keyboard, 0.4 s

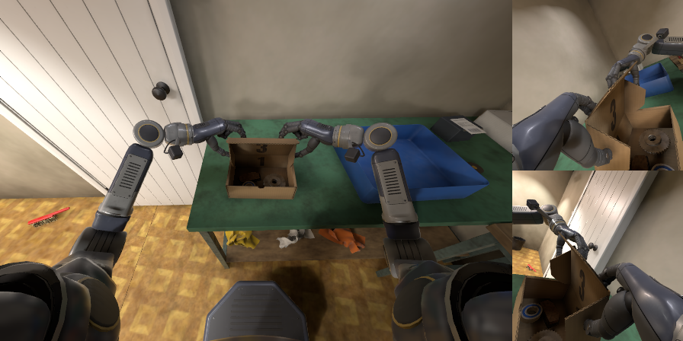R 107 374 415, -58 80 17, -64 -57 51, 58, tips 12 9 124, 23 83 125, 7 83 125, -10 40 66, -22 39 60. L -68 374 420, 58 80 14, -67 57 -48, 59, tips 13 -9 124, 24 -83 125, 6 -83 126, -10 -40 66, -22 -39 60. Base. Head 0 50. Camera 553, 0 77 64, 100 0 0

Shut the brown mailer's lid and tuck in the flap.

R> d2 f31 s34 i13 q11 j5 x4 thumb 3 2 1 index 1 1 0 L> a4 f31 s33 i13 e10 l6 x4 thumb 1 -1 0
